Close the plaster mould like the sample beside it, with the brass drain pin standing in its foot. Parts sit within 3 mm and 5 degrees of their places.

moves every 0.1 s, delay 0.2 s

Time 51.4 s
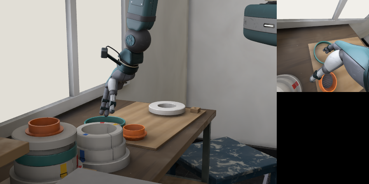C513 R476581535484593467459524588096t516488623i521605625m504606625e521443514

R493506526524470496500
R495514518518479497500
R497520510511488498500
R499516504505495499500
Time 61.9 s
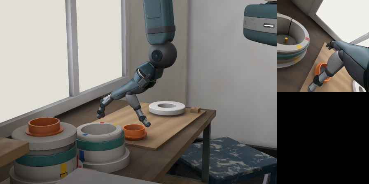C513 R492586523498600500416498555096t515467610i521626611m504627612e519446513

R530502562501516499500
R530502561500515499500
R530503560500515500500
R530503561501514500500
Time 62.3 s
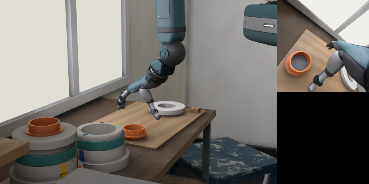C513 R503587548499600501431498573096t515467610i521626611m504627612e530447527

R530502561501513500500
R530502560501512500500
R530502559500512500500
R528502557500511500500
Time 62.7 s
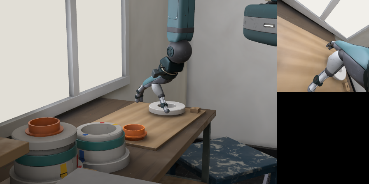C513 R514588572499600501447498585096t515467610i521626611m504627612e543450537

R524501549501508500500
R519501537501506500500
R512501520
R505500507
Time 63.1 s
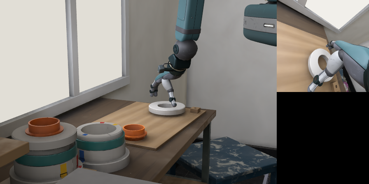C513 R524589594499600501459498591096t515467610i521626611m504627612e551454543

hold
hold
R501506500500500500500
R501513501
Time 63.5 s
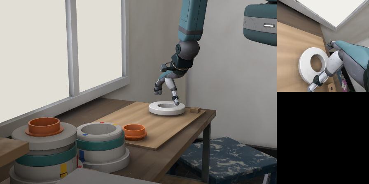C513 R526589597499600502461498592096t515467610i521626611m504627612e552454544

R501516500
R500514500
R500509499
hold
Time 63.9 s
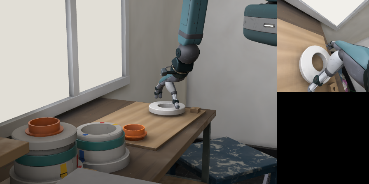C513 R526594597500600502461498592096t515467610i521626611m504627612e552459545

hold
R500500500t500503503i500495504m500495504
Rt500505504
Ri500495504m500495504
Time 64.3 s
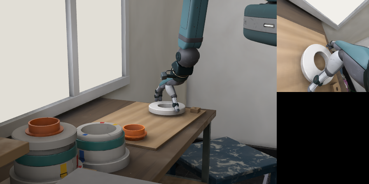C513 R526595597499600502461498592096t515468610i521625611m504626613e552460545

Ri500495504m500495504
Rt500497498i500495504m500495504
Rt500498499i500498501m500499500
Rt500509505i500493503m500497500
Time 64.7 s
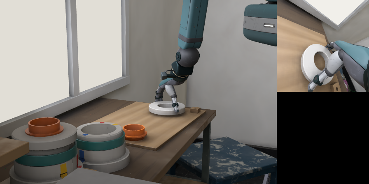C513 R526595598499600502461498592096t515470613i521620616m504620618e552460545

Rt501522511i499485505m500492501
Rt501530512i499478506m500489502
Rm500489502
R500500500t501531510i499477507m501487503
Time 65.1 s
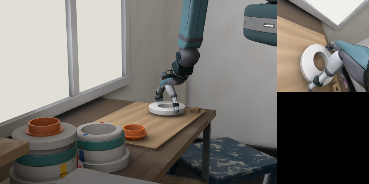C513 R526595597499600502461498592096t515473615i521617617m504617618e552460545

R500496500
R500491500t501529510
R500483500i499476507
R500478500
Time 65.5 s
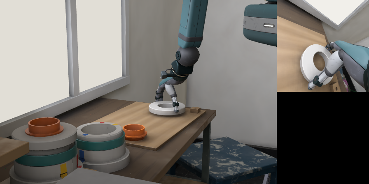C513 R526594597500600501461499592096t515474615i522617617m504618618e552458545

R500484500
hold
R500498500
Rt500527509i498475507m501486504
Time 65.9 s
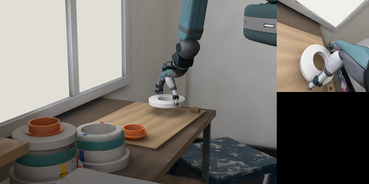C513 R526588597499600502461498592096t516474616i522617617m504618618e553453544

R499498498
R493497486500498500500
R486494471500495500500
R479491454500492500500
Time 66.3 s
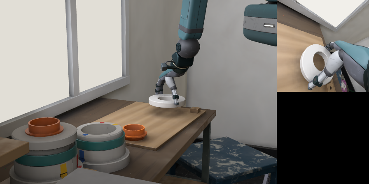C513 R525588595499600502460498592096t516474616i521617617m504617618e552452543

R474488444500490500500t500526509i499475507
R471488440499488500500
R470488439499487500500
R469488439499487500500
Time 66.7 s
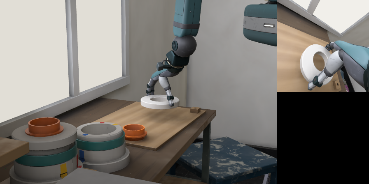C513 R516583574499600502448498585096t515473615i522616618m504617619e543445536

R469488438499486500500
R469488438499485500500
R469488438499485500500
R469488438499484500500t499526509i498475507
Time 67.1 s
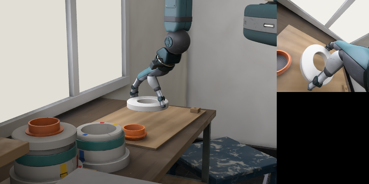C513 R504579550499600501432499573096t515473615i522616618m504617619e532439524

R469488437499483500500
R469488437499483500500
R468488437499483501500
R469488437499483500500
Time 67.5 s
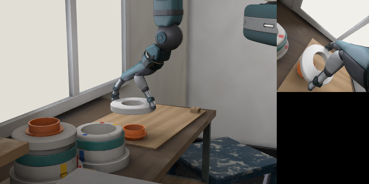C513 R493574525499600500417499556096t515473615i522616618m504617619e523434509

R469488437499482500500t500525509
R470489437499482500500
R471492440499484500500
R478503455499488500500
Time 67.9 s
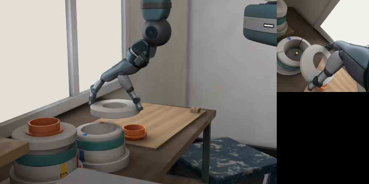C513 R481569500499600500406499534096t515473615i522616618m504616619e517429492

R486514472499493501500
R494513486
R498505494500499500500t499524508i498474507
hold
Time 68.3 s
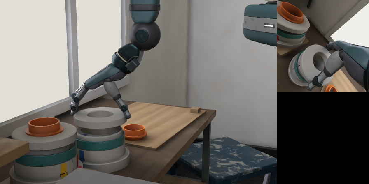C513 R475573488499600499403499522096t515473615i522616618m504616619e513433483

R500499499500500500500
hold
hold
R499502499500499501500
